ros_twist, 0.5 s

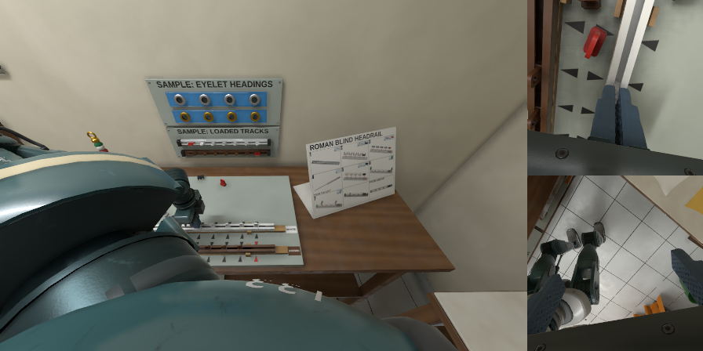R 267 -329 491, 0 0 -100, 0 -100 0, 110. L 201 451 68, 1 0 -100, 75 66 0, 3. Base. Head 40 43. Camera 93 53 615, 56 47 -68, 64 -77 0

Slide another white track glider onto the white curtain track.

right_twist: {linear: {x: 0.000, y: 0.000, z: 0.000}, angular: {x: 0.00, y: 0.00, z: 0.00}}
right_gripper: {position: 0.110}
left_twist: {linear: {x: 0.001, y: -0.001, z: -0.001}, angular: {x: 0.00, y: 0.00, z: 0.00}}
left_gripper: {position: 0.014}
cmd_vel: {linear: {x: 0.000, y: 0.000}, angular: {z: 0.000}}
head: {pan: 0.00, tilt: 0.00}
